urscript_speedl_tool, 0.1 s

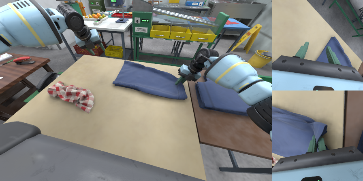R 277 427 420, -30 95 6, 93 31 -21, 7. L -233 270 546, 10 87 48, 95 -23 22, 60. Base. Camera 444, 0 76 64, 100 0 0

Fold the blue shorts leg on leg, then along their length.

speedl(in_tool([-0.002, -0.015, -0.025, 0.00, 0.00, 0.00]), a=5) # right
rq_move(245) # right
speedl(in_tool([0.000, 0.000, 0.000, 0.00, 0.00, 0.00]), a=5) # left
rq_move(116) # left
set_base([0.000, 0.000, 0.00])
